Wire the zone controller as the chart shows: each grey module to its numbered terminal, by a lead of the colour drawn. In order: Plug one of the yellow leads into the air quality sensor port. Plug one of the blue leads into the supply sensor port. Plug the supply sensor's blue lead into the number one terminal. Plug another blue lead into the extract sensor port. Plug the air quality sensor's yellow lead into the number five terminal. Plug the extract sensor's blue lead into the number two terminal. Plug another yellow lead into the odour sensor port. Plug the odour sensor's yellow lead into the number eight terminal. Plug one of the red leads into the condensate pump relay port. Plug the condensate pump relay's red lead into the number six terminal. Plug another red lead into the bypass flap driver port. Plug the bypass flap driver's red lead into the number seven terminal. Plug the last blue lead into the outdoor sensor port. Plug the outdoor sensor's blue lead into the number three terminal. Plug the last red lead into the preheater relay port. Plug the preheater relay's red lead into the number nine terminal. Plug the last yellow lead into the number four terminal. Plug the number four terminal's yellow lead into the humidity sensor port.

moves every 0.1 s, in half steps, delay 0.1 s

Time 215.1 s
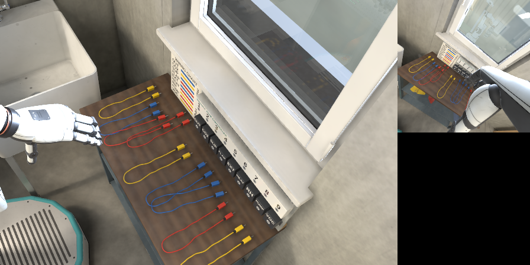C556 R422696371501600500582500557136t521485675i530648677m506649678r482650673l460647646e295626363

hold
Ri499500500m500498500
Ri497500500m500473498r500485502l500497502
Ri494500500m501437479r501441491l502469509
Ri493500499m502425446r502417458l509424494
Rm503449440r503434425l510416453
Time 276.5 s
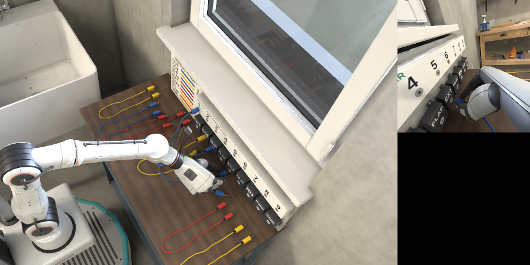C556 R540788400561569539554500416002t523550676i523582677m510564589r486561579l469560572e390714363

R505500502
R506500504
R503498503
R503498503
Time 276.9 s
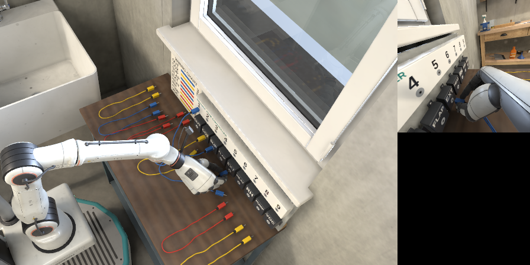C556 R541788401561569539554500416002t523550676i523581677m510564589r486561579l469560572e392714364

R503498503
R503500503t501509497i501491497
R505500502t502512497i502488496
R506498504t502514496i502486495
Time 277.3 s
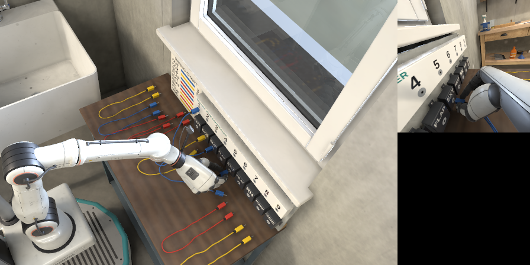C556 R541788402561569539554500416001t523550676i523581677m510564589r486561579l469560572e392714364

R506498504t503516495i503484494
R506500504t503518494i503482493
Rt503520493i503480492
hold
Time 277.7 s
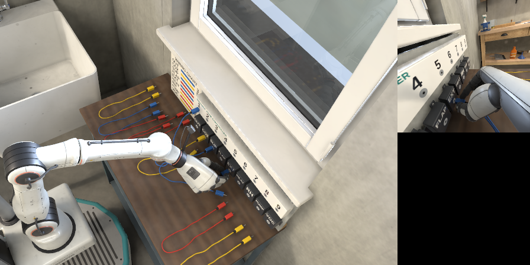C556 R542788402561569539554500416000t522551676i523581677m510564589r486561579l469560572e393714364

hold
Rt504519494
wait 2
R500500500t504516495i503484494
R497500499t503512496i502488496
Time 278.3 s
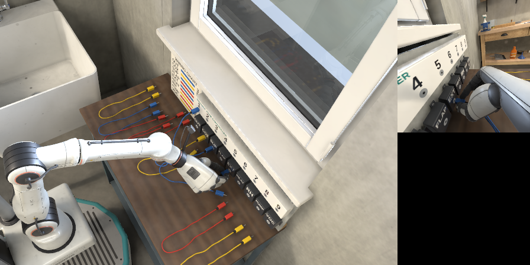C556 R542788402561569539554500416001t523551676i523581677m510564589r486561579l469560572e393714364

Rt501504499i501496499
Rt499500500i500501500
Rt499499500
Rt500498500i500501500
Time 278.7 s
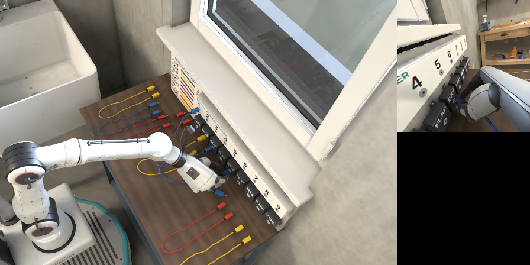C556 R542788402561569539554500416004t523549676i523583678m510564589r486561579l469560572e393714364

Rt500498500i499502500
Rt500498500
hold
Rt500498500i500502500m500501504r500499502l500499502
Rt499498500i499503500m500498509r500497509l501497508
Rm500495509r500498507l501498505
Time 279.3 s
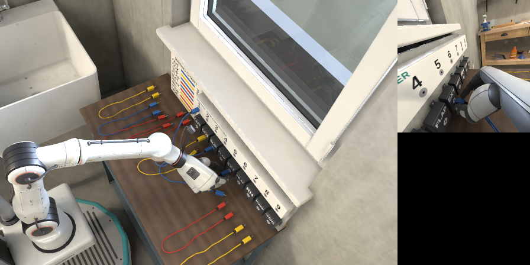C556 R542788402561569539554500416009t522545676i522588678m510563596r486558585l469557577e393714364

R493500494498500505500i500501500m499498508l501498507
R485504489495502508500m499502505r500500503l501499506
R482504486493502511500m499502505
R483504489493500511500r500500503
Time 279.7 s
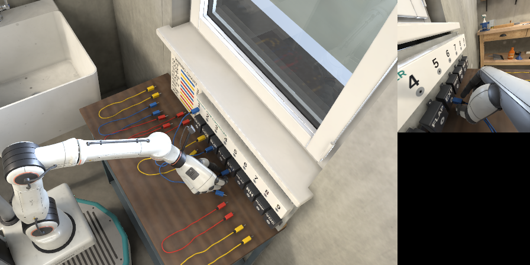C556 R539790400557574536553500415009t522545676i522588678m509562603r486558589l470556583e392714364

R489500493496500508500r500500503l500500501
R495500498m500500502r500500503
hold
Rt500501500i500498500r500499502
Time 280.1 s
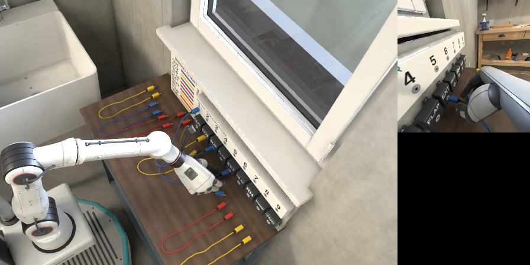C556 R538790399555576535553500415009t522545676i522588678m509562605r486558593l469556584e392714364

Rt500503500i501496500
hold
Rt500503500i500496500
Rt499503500i499496500
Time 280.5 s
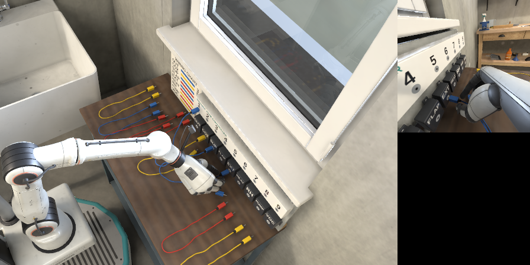C556 R538790399555576535553500415004t522548676i523584678m509562606r486557594l469556584e392714364

Ri500496500
Rt500503500i500496500
Rt500503500i500496500
Ri500496500
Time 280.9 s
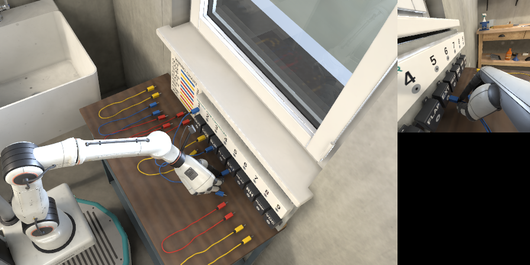C556 R538790399555576535553500415000t521552676i523579678m509562606r486557594l469556584e392714364

Rt500503500i501495500
Rt500499500i500499500
Rt501504499i501495498m500500498r500500499l501500499
R500498500t501507498i501492497m500499495r500500496l501501496
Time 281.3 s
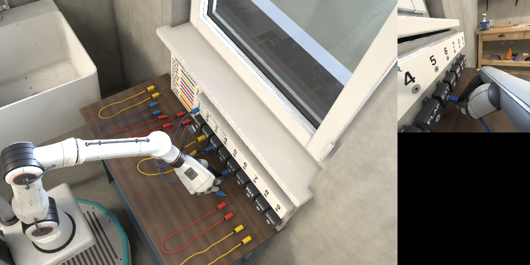C556 R538790399555576535553500415000t521552676i523577678m509562605r486557594l470556584e392714364

R504496505
R510494509m500500495r500500496l501501496
R512494515t501507499i501492498m500500495r500500496l501501497
R513498517t502508498i502491497m500500496r500500496l500501497
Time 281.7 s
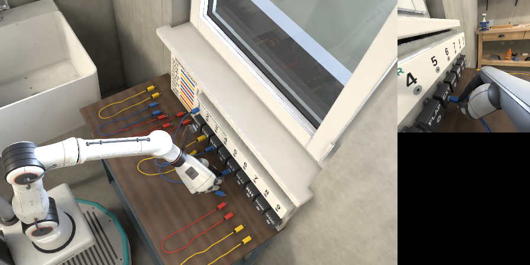C556 R539789400555576534553501415000t520554676i523577678m509562598r486557588l470557579e393714364

R510498515499498498500t502509498i502489497m500500496r500501496l500501497
Rt502510497i502487496m500500496r500501496l500501497
R501494502m500500496r499501496l500501497
R497494493t502510497i502486495m500500496r499501496l500501497
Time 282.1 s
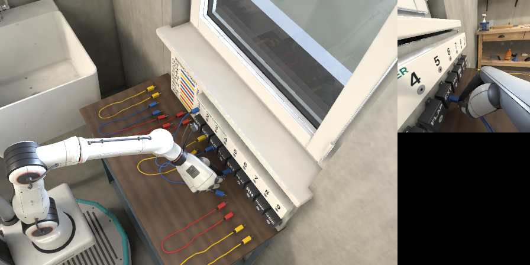C556 R539789400555576534553500415000t520555676i523578679m509562593r486558583l469559575e393714365

R495496493m500501497
Rm500501497r500502498
hold
hold
hold
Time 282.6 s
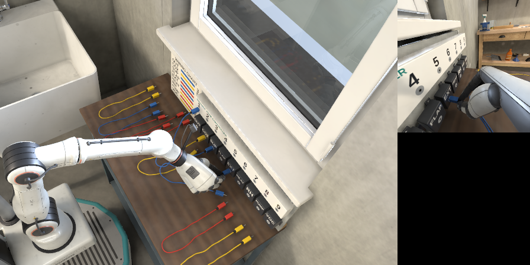C556 R539789400555576535553500415000t521554676i523577679m509563589r486560580l469559573e393714364

Rt502509497i502489496m500501501r499501500
Rt501502499i501497498m500501505r500498503l501498505
Rt500495500i499507500m500498513r500498507l502496507
Rt500493501i499509500m500499508r500498512l501498506
Rt500492501i499509500r500499509l500499503
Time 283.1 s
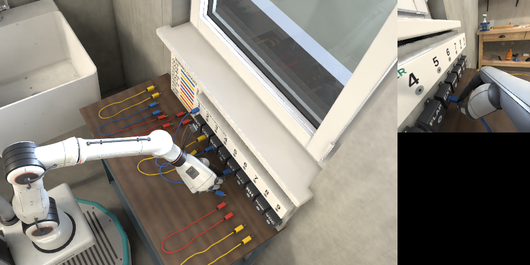C556 R539789400555576535553500416001t521550676i523582678m509562600r486557588l470556579e392714364

Rt500496500i499505500m500500503r500500506l500499502
Ri499502500m500500503l500500502
Rm500500503r500500501l500500503
Rm500500503
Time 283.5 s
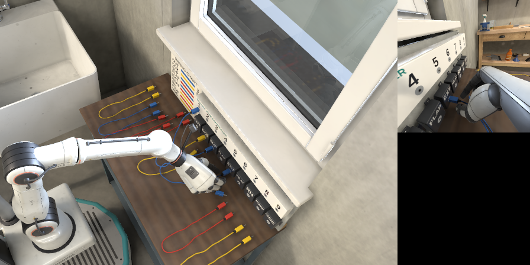C556 R539789400555576535554500416007t521546676i522587678m509562603r486557594l469556583e392714364

Rl501500502
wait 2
R488482492t500497500i500503500l500500501
R475466486
R465462492t500496500i499503500
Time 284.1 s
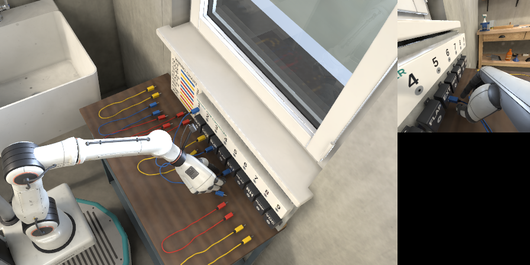C556 R537787399555576535553500416009t521545676i522588678m509562605r486557594l470556584e389713363

R458470507t500502500i500498500
R451480529499498503500t500504499i500496499m500499499r500500499l501500499
R445488546499496503500t500502500i500498500m500499500r499500500l501500500
R440494557499496503500t500503500i500496500r499500500
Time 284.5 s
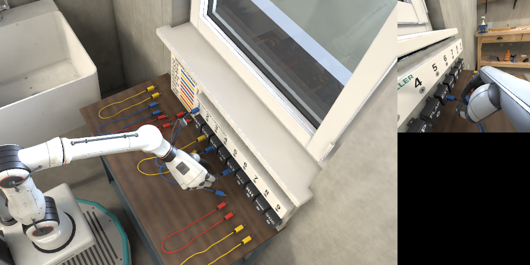C556 R528781402554576535554500416007t521546676i522587678m509562605r486557594l470556584e381713360

R437496560499496503500r500500501
R439498559499494503500t500503500i500495500r501500500
R444502555499494503500t500503500i500496500
R454514549500494504500t500503500i501495500
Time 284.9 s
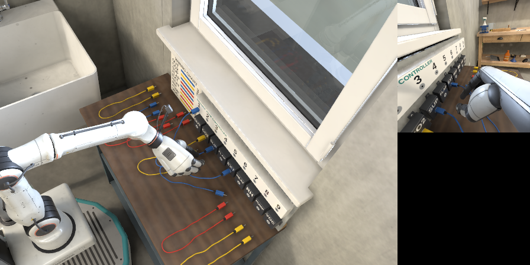C556 R515781415553577535556499417002t521549676i522582678m509561605r486557594l470556585e378712358

R468526540t500503500i501495500
R482542530501496502500t500503500i501495500
R492548524501496502500t500503500i500495500
R497532514t500504500
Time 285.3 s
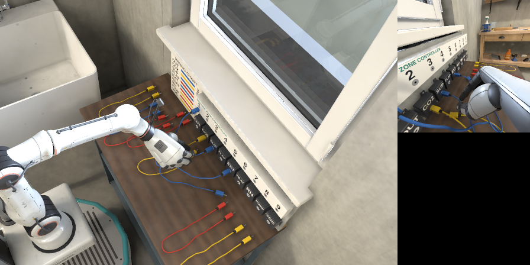C556 R509787424551578536558500419000t522552676i523576678m509561605r486557594l470556585e380713360

Ri500497500
R499498498t500504500i501495499
Rt500504500
Rt500505500
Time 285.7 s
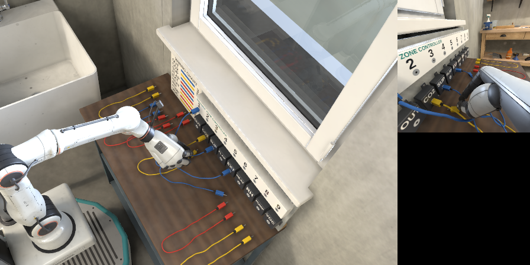C556 R509790425550578537559500419000t522555677i524573678m509561605r486557594l470556585e380713360

Rt500506500
Rt500507499
Rt500505499i500497499
Rt500508497i501492497m500500499r499500499l500500499
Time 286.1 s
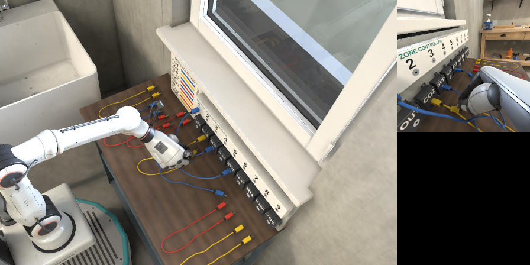C556 R509790425550578537559500419000t521557678i524574679m509561605r486557594l470556585e380713360

Rt501512496i502488496m500500496r500500496l500500496
Rt501516495i502486495m500499495r500500496l501500496
Rm500500495r500500496l501501496
Rm500500495r500500496l501501496
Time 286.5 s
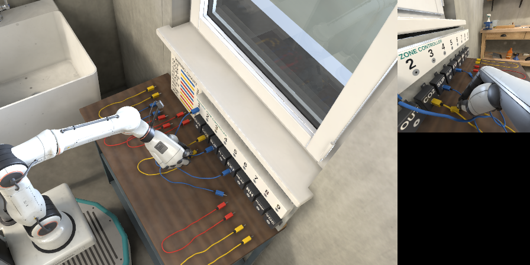C556 R509790425550578537559500419000t521556678i524571678m509561601r486557590l470556581e380713360

Rt500504499i500503501m500500496r500500496
Rt500503499m500501499r499502498l500500499
Ri500503501m500501504r499501503l500499503
Rt501511496i502491496m500501503r500501502l500500503
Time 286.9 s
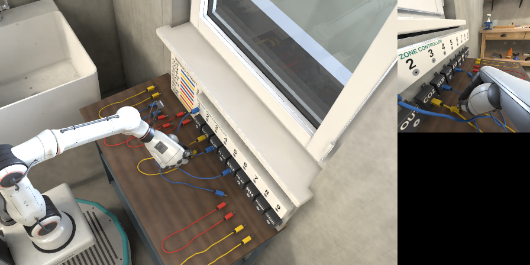C556 R509790425550578537559500419000t521556678i524574679m509562597r486558586l470557578e380713360

Rt501515495i502485495m500500498r500501498l500501499
Rt501515495i502486495m500500496l501501497
Rm500500496r500501496l501501497
Rt502516495i502487495m500500496r500501496l501501497
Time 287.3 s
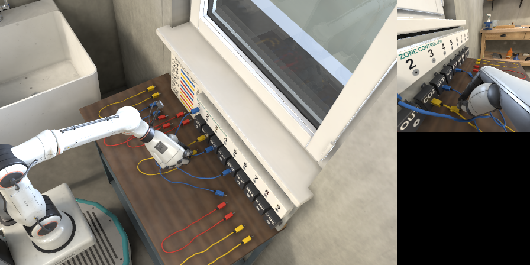C556 R509790425550578537559500419000t521557677i524572678m509562596r486558586l470557578e380713360

Rm500500496r500501496l500501497
Rm500501496r499501496l500501497
Rm500501497r499501497l500501498
Rm500501498r499502498l500501498
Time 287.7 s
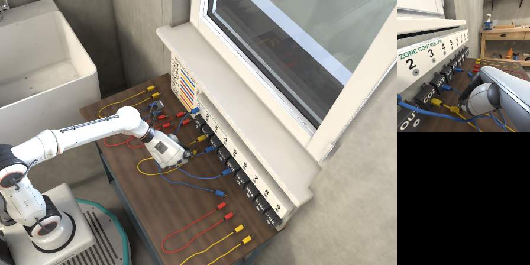C556 R509790425550578537559500419000t520557677i524573678m509563591r486560581l469559574e380713360

hold
Rm500501499r500501499
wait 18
R505504502497486503500t502518495i503483494
R510510505492474507500t503525491i504476490m500499501r500500501l501499501
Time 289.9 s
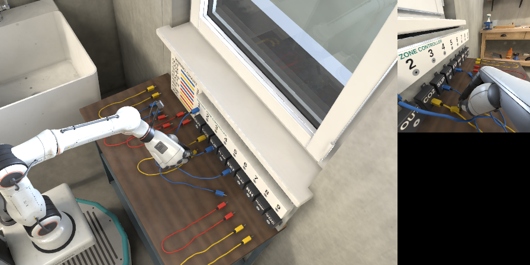C556 R509790425549578537560500420000t520557677i524573678m509564589r486561579l469560572e380713360

R513514506492468507500t504526490i505474489r500501500
R511516507494470507500t503525490i503475489
R511520507496482506500t502517494i501483493m500499503r500499502l501499502
R509524507499492503500t502508497i501493497m500498510r500495505l502496504
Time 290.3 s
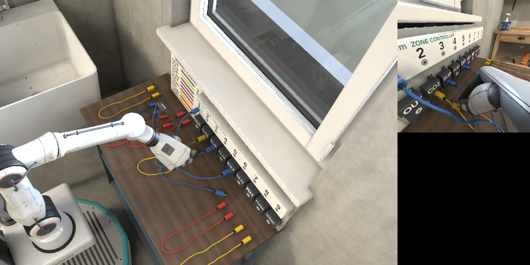C556 R511795427536584542576500435000t520558677i524573678m509563591r486561580l469558573e381713361

R504520505t501495500i498507500m500499513r500497511l501498507
R499512503t501499500i499503500m500499510r500498510l500499506
R498512501t501494500i499507500m499501506l500499504
R500518500t500490500i498512500r500500503l500500502
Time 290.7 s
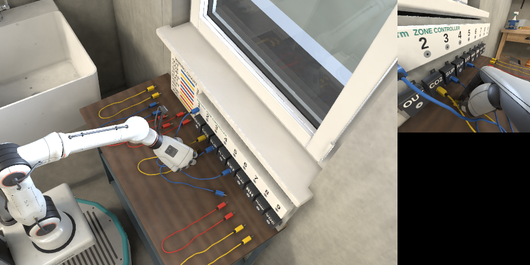C556 R512798428535583543577500436000t521556677i523577678m509561604r486557591l470556581e383713362

R500522500t500485500i498519499l501500503
R500522500t499486500i498517499
R500512500t500491500i499512499r500500501l500500502
R500510500t499492500l500500501
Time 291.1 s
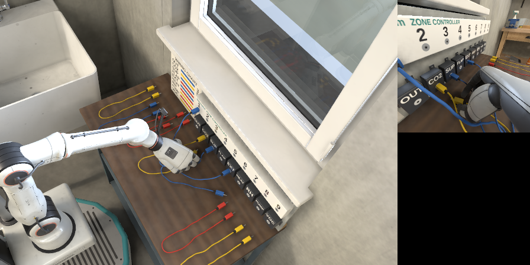C556 R512802429535583543577500436013t523544676i522595677m509563606r486557593l470555584e384713363

R500508500t498502501i499502501
Rt498502501
Ri499500501
Rt499504500i500498501
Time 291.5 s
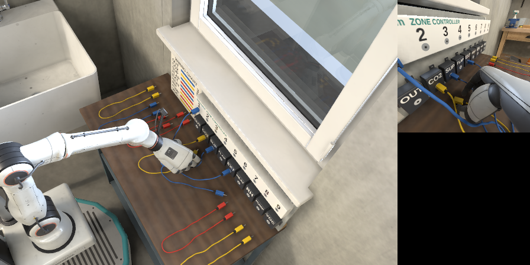C556 R512801429535583543577500436014t523544677i521597677m509562606r486557594l470555584e384713363

Ri500497501
Ri500496500
Rt499504500i500495500
Ri500494500
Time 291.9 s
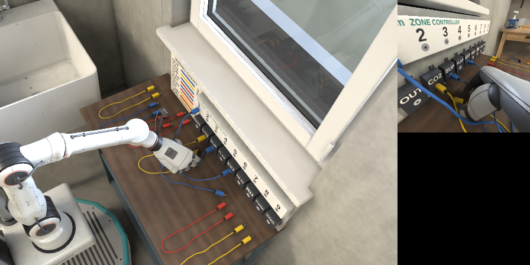C556 R512801428536583542577500436010t523547677i522595678m509562605r486557594l470555584e384713363

Rt498504500
Rt498505500i500493500
Ri500492499
Rt498505499i500492499
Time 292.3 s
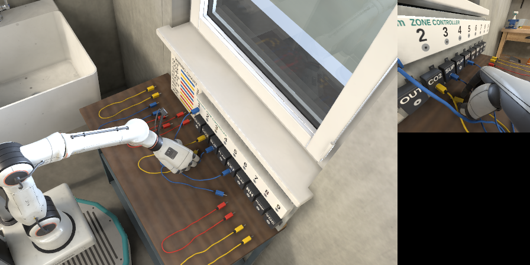C556 R512801429536583543577500436003t523551677i522589679m509562606r486557594l470555584e384713363

Rt498506499i500493499
Ri501495499m500500499r500500499
Rt499514496i502487496m500500496r500501496l500501497
Rt501523492i504478493m500499495r500500496l501501496
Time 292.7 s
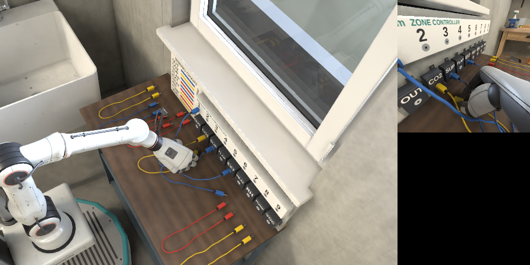C556 R512801429535583543577500436000t523553677i522584678m509563603r486558591l470556582e384713363

Rt501525491i504477492m500500495r500500496
Rm500500496r500500496l501501496
Ri503477491m500500496r500500496
Rm500500496r500501496l500501497
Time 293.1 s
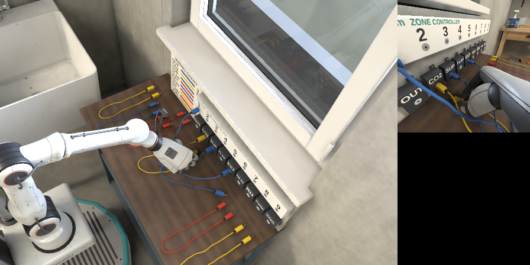C556 R512801429535583543577500436000t524554677i523584678m509562598r486557587l470557578e384713363

Rm500500496r500501496l500501497
Rm500500496r499501496l500501497
R499506496498508501500m500500496r499501496l500501497
R496500495498522501500m500500496l500501497
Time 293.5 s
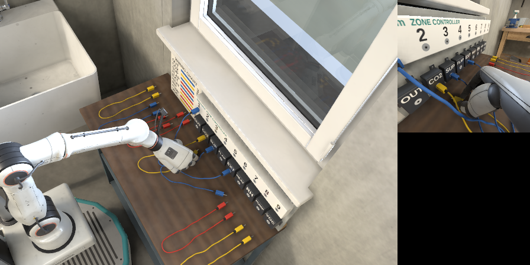C556 R512801429536583542576500435000t524553677i522583678m509563593r486558582l469559574e384713363

R495494491500532500500m500501496r500502498
R495486491500536500500
R493474492498530501500
R492464495498520501500t501525491r499502499
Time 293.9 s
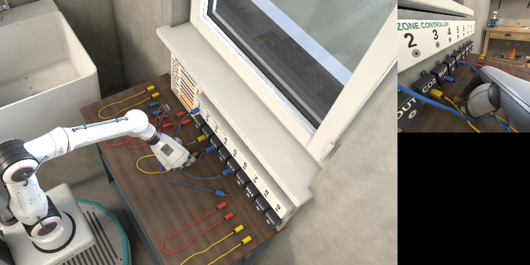C556 R511799426544583532559500419000t523554677i522583678m509564590r486560580l469559572e387713366

R493452492500510500500
R494442489
R501432480t501522492i504480493m500500499
R512426470500502500500t500519493i503483494r500500499
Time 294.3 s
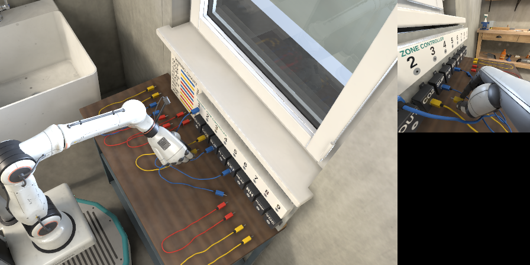C556 R510787424546583530555500416000t523554677i522584678m509564589r485561580l469559572e383713363

R525428459t500513496i502489497l500500499
R539436449500502500500t500512496
R549444443500502500500
R553448442l501500501
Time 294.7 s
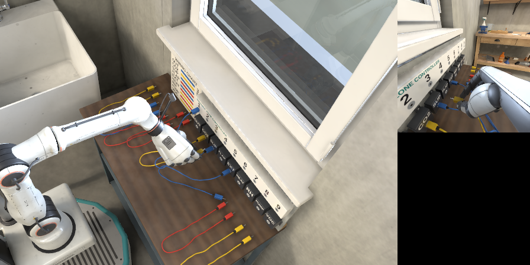C556 R517773413546584530554501416000t522554677i523585679m509564589r485561579l468559571e382713361

R553448442499504498500
R552446440t500513496i501486495
R551450447t501515495i502484494
R547458459499502498500t501512496i502488496
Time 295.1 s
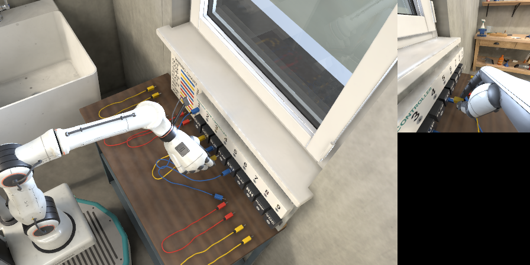C556 R529762401546584529553501415000t522554677i522584678m509564589r485561579l469559572e386713362

R543472477
R537486501t501513496i502487496
R525496510t501515495i502485495
R511498507t501513496i502486496
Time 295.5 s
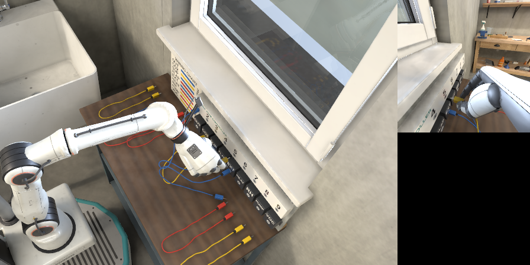C556 R537758399546584528552500415000t522554677i522584678m509564589r485561579l469559572e392714364

R501496502501502497500t501515495i502485495
Rt501512497i502488497
hold
hold
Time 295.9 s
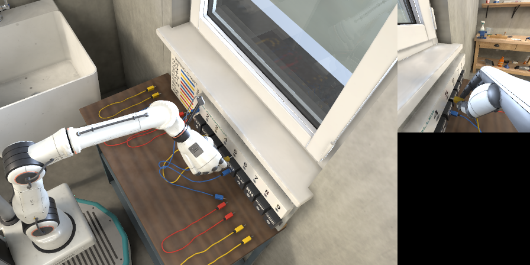C556 R537758399547583528551500414000t522554677i522585679m509564589r485561579l469559572e392714365

hold
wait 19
R502498499
R505498502
R506498504498500501500
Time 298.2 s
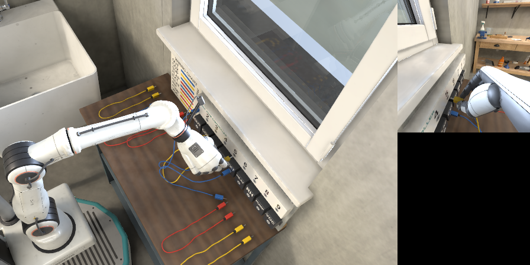C556 R538758400547583528551500414000t522554677i522585679m509564589r485561579l469559572e393714365

R506498504
hold
hold
hold
